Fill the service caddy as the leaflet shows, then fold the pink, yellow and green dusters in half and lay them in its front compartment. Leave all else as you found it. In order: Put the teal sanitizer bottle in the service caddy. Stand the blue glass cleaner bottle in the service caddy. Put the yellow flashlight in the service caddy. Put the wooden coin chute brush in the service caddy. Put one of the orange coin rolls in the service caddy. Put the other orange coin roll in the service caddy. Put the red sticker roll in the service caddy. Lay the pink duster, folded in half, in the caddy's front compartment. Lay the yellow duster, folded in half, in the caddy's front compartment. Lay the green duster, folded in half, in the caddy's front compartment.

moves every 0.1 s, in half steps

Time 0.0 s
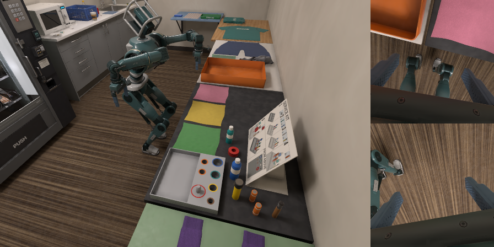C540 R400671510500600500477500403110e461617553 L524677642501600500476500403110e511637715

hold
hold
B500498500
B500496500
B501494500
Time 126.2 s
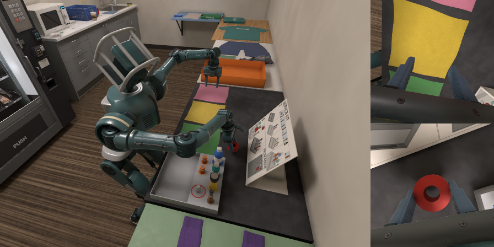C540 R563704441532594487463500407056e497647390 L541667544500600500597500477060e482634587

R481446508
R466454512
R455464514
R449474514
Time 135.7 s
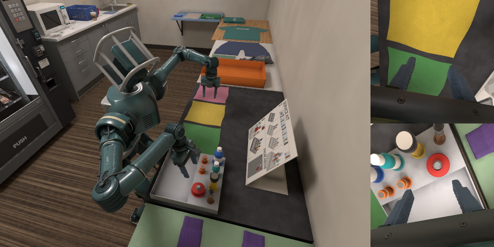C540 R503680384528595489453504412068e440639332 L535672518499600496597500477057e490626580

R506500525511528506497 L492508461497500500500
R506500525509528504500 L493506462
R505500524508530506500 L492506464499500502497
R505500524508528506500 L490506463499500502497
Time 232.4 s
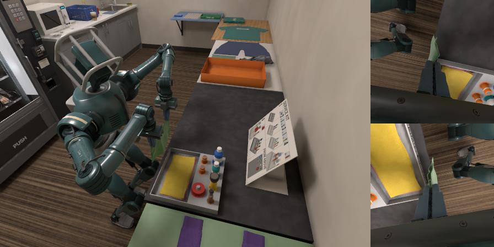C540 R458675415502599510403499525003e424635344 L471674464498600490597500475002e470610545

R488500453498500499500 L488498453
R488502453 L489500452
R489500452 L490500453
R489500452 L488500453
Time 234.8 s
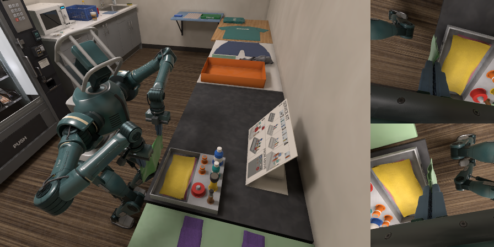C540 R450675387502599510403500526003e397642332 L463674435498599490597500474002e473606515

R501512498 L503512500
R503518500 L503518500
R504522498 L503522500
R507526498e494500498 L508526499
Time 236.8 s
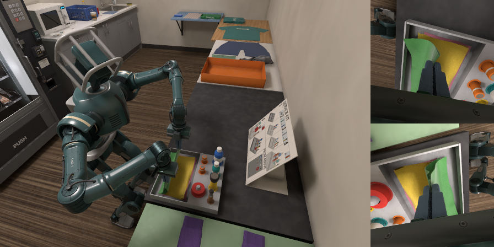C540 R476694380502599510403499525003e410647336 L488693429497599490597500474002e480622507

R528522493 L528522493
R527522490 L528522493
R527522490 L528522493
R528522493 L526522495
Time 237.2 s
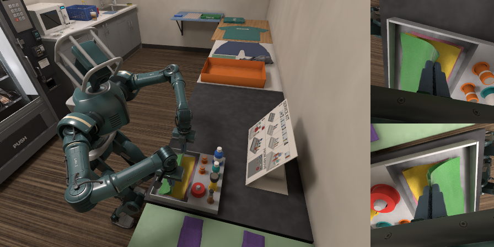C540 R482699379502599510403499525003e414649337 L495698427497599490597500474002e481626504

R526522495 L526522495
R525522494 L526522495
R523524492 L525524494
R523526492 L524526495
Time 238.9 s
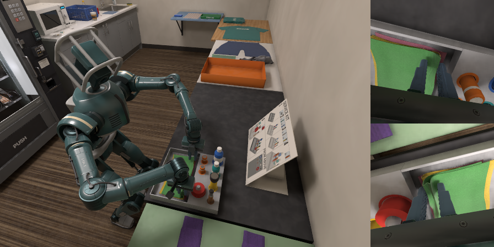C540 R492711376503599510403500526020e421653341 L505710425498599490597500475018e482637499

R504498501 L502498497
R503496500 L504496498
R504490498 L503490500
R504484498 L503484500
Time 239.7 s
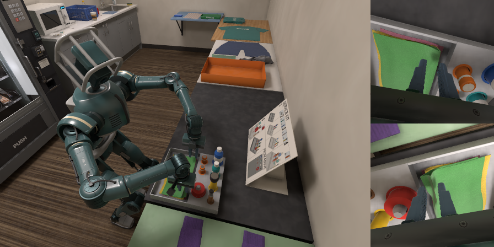C540 R493704376502599510403500526021e422651341 L506704424498599490597500474021e481634499

R488466503 L489466502
R481460506500500500530 L482458504500500500529e494464508
R474460508 L472460507e495464514
R468466509500500500536 L468464509500500500535
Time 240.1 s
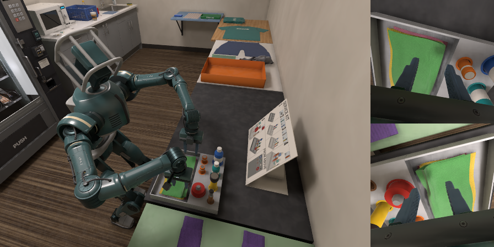C540 R489696377503599510403500526051e419648340 L502696425498599490597499474051e480627501

R466466509 L466466509
R463466510500500500540 L464466508500500500540
R463466510 L464468508
R466468509500500500532 L464468508502500501532
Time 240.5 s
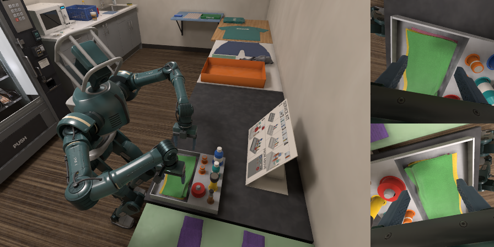C540 R482689379503599510403501526087e414646337 L494688427498599490597499474087e479621505

R471474508 L472474507
R481484506 L482482504
R490492503 L492492501
L497498500
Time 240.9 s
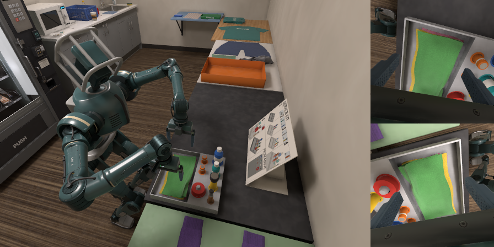C540 R477685380503599510403501526110e412644336 L490684428498600490597500475110e478618507

hold
hold
R496500502 L497500508
R492498504 L493498520
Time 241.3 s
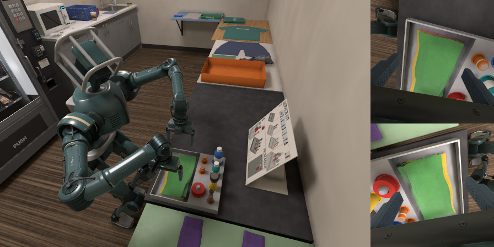C540 R476685380503599510403500526110e411644336 L489684429498600491597500474110e478618508

R485496506e494494498 L490496530
R480496507e486490495 L488496539
R474496508500498500500 L484496548
R473496510 L480494557
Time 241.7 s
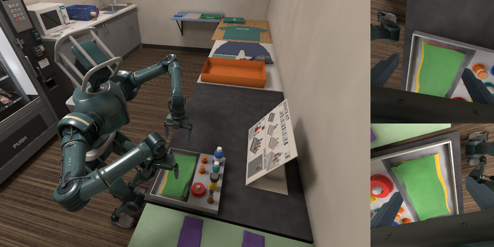C540 R472684382503599510403501525110e409643335 L486683439498600490597500474110e478616516

R472494511 L478494559
R469494512 L480494560500498500500e488486559
R469494512 L480494560e486486559
R469494512 L478494559
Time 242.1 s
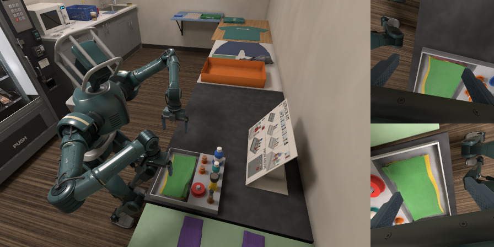C540 R466683384503599510403501525110e405643334 L483682450498599490597499475110e476613530

R469494512 L480496560
R469494512500498503500 L480494560
R469494512 L478494559
R470496510 L478494559
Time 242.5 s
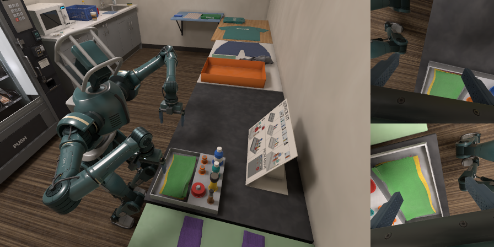C540 R458681387502599510403500524110e402643333 L478681465498599490597499475110e473613543

R470494510 L480494560
R469494512 L479496562e470504560
R470494513 L480496560500498500500
R469494512 L480494557
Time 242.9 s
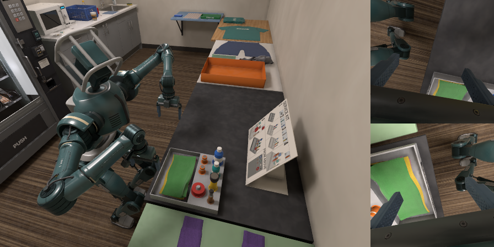C540 R451680390502599510403500524110e399642332 L473679479499599490597499476110e466615557

R469494512 L478494559
R470496510500498500500 L480494557502500501500
R473496510 L482496551
R478496509 L486496542
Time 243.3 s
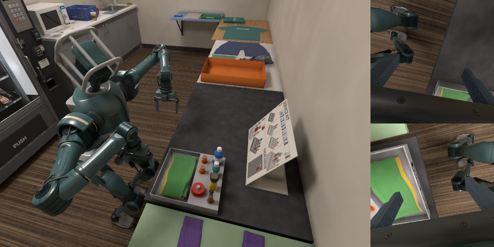C540 R445679392503599510403500523110e396642331 L469678491498599490597499476110e459619569

R485498506 L490496530
R490498503 L493498520
L496500512
hold
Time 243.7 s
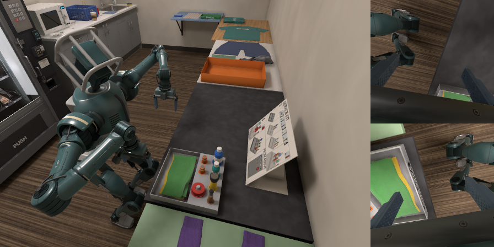C540 R443679393503599510403500523110e395642331 L468678495498600490597499476110e455622574

hold
hold
hold
hold
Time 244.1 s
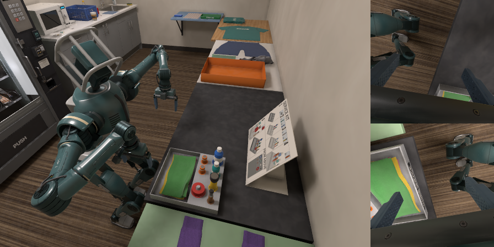C540 R443679393502599510403500523110e395642331 L468678495498600490597499476110e455622574

hold
hold
hold
hold
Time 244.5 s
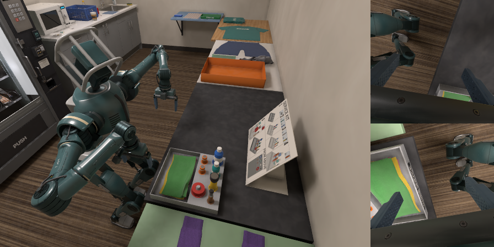C540 R443679393502599510403500523110e395642331 L468678495498600490597499476110e455622574

done
